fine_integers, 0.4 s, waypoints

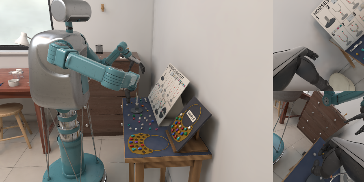R 405 -24 42, -1 -2 -100, -8 100 -2, 8, tips 18 31 106, 18 64 108, 6 43 74. L 479 279 158, 0 0 -100, -100 0 0, 96, tips 15 12 123, 21 -106 124, 4 -106 125. Base. Camera 360 -1212 581, 8 93 -36, 100 -8 2
40473,-2412,4226,1235,-31291,257,806,1766,3054,10645,1793,6377,10780,575,4343,7422,47921,27869,15811,-22201,22203,-10,9600,1515,1195,12311,2121,-10563,12425,411,-10616,12531,0,0,0

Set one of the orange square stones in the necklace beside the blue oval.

41823,8695,3092,-5050,-30928,20,807,1773,3024,10585,1794,6325,10760,567,4352,7443,47974,27873,15798,-22213,22211,2,9600,1514,1195,12310,2121,-10563,12425,411,-10616,12530,-20,65,0
